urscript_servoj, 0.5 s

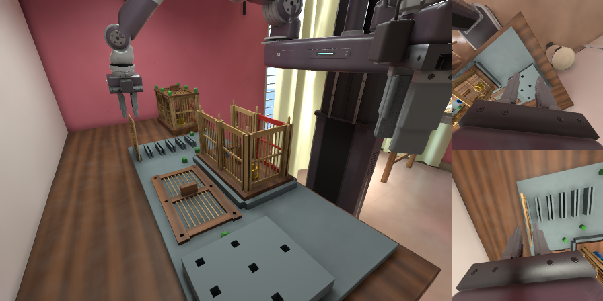R joints 11 68 2 64 -9 42 -95, 588 -319 963, 5 -12 -99, -100 0 -5, 24. L joints 26 23 22 112 0 23 -72, 367 340 1045, 1 0 -100, 71 71 0, 34. Torso joints 849. Base. Camera 650 434 1137, -45 -79 -43, -86 51 -3
servoj([0.1977, 1.1914, 0.0345, 1.1239, -0.1634, 0.7278, -1.6519]) # right
rq_move(190) # right
servoj([0.4615, 0.4048, 0.3862, 1.9468, 0.0060, 0.3969, -1.2512]) # left
rq_move(161) # left
set_torso([0.849])
set_base([0.000, 0.000, 0.0000])

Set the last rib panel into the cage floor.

servoj([0.1997, 1.2359, 0.0477, 1.0993, -0.1814, 0.6869, -1.6272]) # right
set_base([0.000, 0.000, 0.0001])
